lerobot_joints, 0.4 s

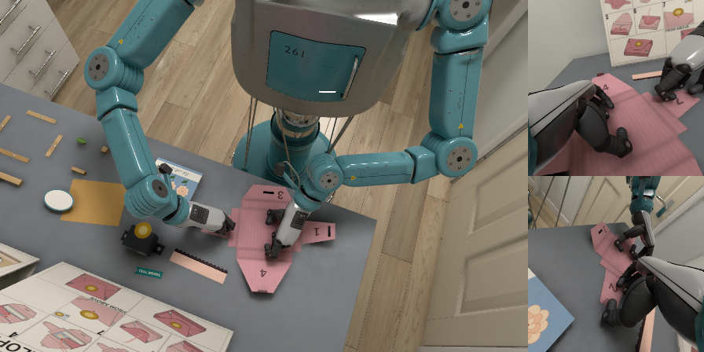R joints 54 38 -60 82 92 -65 -64, 481 -158 820, 0 3 -100, -1 100 3, 17, tips 17 25 106, 17 69 107, 6 44 74. L joints 46 23 -75 102 7 -61 99, 473 -26 819, 7 -50 -86, -99 -12 -1, 28, tips 16 -17 107, 16 -76 108, 6 -44 74. Torso joints 310. Base. Camera 718 -29 1733, -40 -3 -92, -19 98 5
{"right_j1.pos": 54.4, "right_j2.pos": 38.5, "right_j3.pos": -60.2, "right_j4.pos": 81.5, "right_j5.pos": 92.4, "right_j6.pos": -65.3, "right_j7.pos": -64.0, "right_grip.pos": 17, "right_thumb_x.pos": 16.8, "right_thumb_y.pos": 24.6, "right_thumb_z.pos": 106.4, "right_index_x.pos": 17.2, "right_index_y.pos": 68.7, "right_index_z.pos": 107.4, "right_middle_x.pos": 6.2, "right_middle_y.pos": 43.5, "right_middle_z.pos": 74.1, "left_j1.pos": 46.3, "left_j2.pos": 22.6, "left_j3.pos": -74.7, "left_j4.pos": 102.4, "left_j5.pos": 7.0, "left_j6.pos": -61.1, "left_j7.pos": 98.8, "left_grip.pos": 29, "left_thumb_x.pos": 16.4, "left_thumb_y.pos": -16.7, "left_thumb_z.pos": 106.5, "left_index_x.pos": 16.1, "left_index_y.pos": -76.1, "left_index_z.pos": 107.5, "left_middle_x.pos": 6.4, "left_middle_y.pos": -43.7, "left_middle_z.pos": 74.2, "t1.pos": 309.8, "forward.pos": 0.0, "left.pos": 0.0, "turn_left.pos": 0.0}

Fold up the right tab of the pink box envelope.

{"right_j1.pos": 53.6, "right_j2.pos": 37.8, "right_j3.pos": -59.5, "right_j4.pos": 80.1, "right_j5.pos": 93.7, "right_j6.pos": -64.7, "right_j7.pos": -65.8, "right_grip.pos": 17, "right_thumb_x.pos": 16.8, "right_thumb_y.pos": 24.4, "right_thumb_z.pos": 106.4, "right_index_x.pos": 17.2, "right_index_y.pos": 68.9, "right_index_z.pos": 107.4, "right_middle_x.pos": 6.2, "right_middle_y.pos": 43.5, "right_middle_z.pos": 74.2, "left_j1.pos": 45.4, "left_j2.pos": 21.8, "left_j3.pos": -75.3, "left_j4.pos": 100.6, "left_j5.pos": 5.7, "left_j6.pos": -60.3, "left_j7.pos": 99.3, "left_grip.pos": 33, "left_thumb_x.pos": 15.4, "left_thumb_y.pos": -13.7, "left_thumb_z.pos": 107.5, "left_index_x.pos": 15.2, "left_index_y.pos": -77.9, "left_index_z.pos": 108.7, "left_middle_x.pos": 5.7, "left_middle_y.pos": -43.2, "left_middle_z.pos": 74.5, "t1.pos": 309.2, "forward.pos": 0.0, "left.pos": -0.1, "turn_left.pos": 0.0}
